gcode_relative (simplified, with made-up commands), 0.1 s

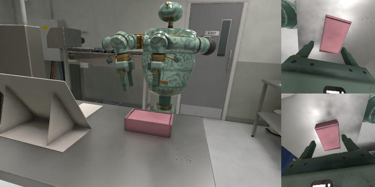R 572 -120 205, -1 21 -98, -100 -2 0, 86. L 540 12 209, 1 0 -100, 100 2 1, 90. Base. Camera 1331 143 400, -93 -24 -28, -27 96 4

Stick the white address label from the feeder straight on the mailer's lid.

G4 P0
